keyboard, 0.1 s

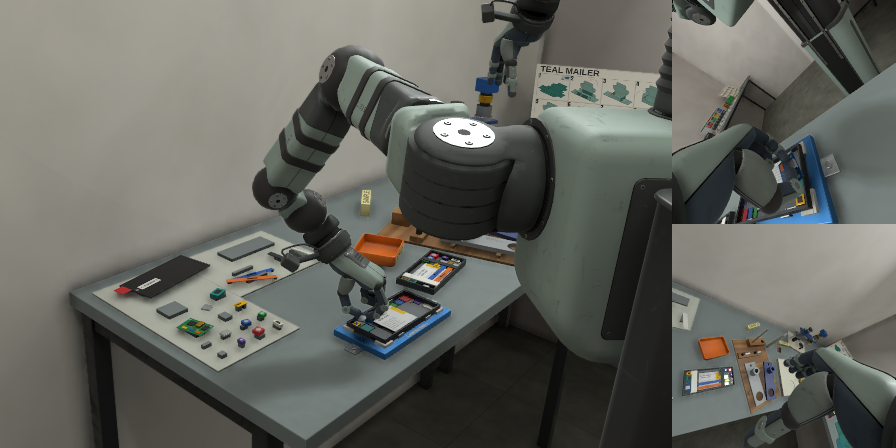R 289 215 1161, 0 100 0, -9 0 100, 81, tips 13 -10 103, 18 89 104, 3 90 105, -11 90 102. L 78 572 988, 11 99 -2, -94 11 31, 3, tips 14 -27 90, 16 -47 92, 5 -37 54, -8 -35 49. Base. Camera 618, 2 38 92, 100 -5 0

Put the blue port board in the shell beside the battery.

L> d6 f1 s1 e4 x3
